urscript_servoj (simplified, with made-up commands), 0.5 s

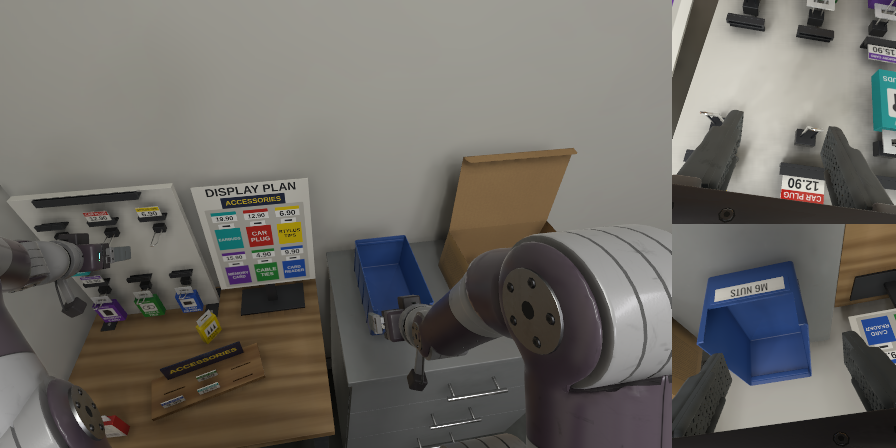R joints 0 -15 40 137 0 -19 0, 370 -188 1049, 61 0 -80, 0 100 0, 94. L joints 33 31 1 104 -96 -24 71, 565 408 1118, 73 -2 -69, 3 100 1, 66. Torso joints 768. Base. Camera 23 -11 1649, 73 -10 -68, -14 -99 0
right: servoj([-0.0024, -0.2607, 0.6964, 2.3929, 0.0021, -0.3390, -0.0009])
right: rq_move(0)
left: servoj([0.5763, 0.5381, 0.0237, 1.8119, -1.6796, -0.4238, 1.2391])
left: rq_move(75)
set_torso([0.768])
set_base([0.000, 0.000, 0.0000])

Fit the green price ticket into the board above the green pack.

right: servoj([-0.0023, -0.2585, 0.6997, 2.3917, 0.0005, -0.3437, 0.0005])
left: servoj([0.5181, 0.4106, 0.5034, 1.9297, -0.7191, -0.5378, 0.2843])
set_torso([0.769])
set_base([0.000, 0.000, 0.0003])
